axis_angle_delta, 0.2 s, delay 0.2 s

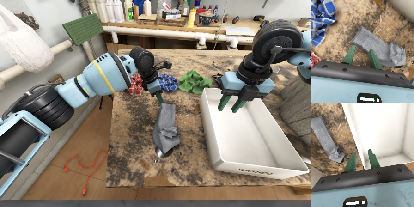R 444 -247 183, 0 0 -100, -17 -99 0, 34. L 585 -24 96, 7 -34 -94, -98 -20 0, 40. Base. Head 0 47. Camera 184 0 483, 68 0 -73, 0 -100 0

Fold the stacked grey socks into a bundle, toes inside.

right position: 0.0 0.0 0.0
left position: 0.4 -3.3 -4.3; rotation: -0.10 -0.01 -0.99 13.9
base: 0.0 0.0 0.0
head: 0.0 0.1
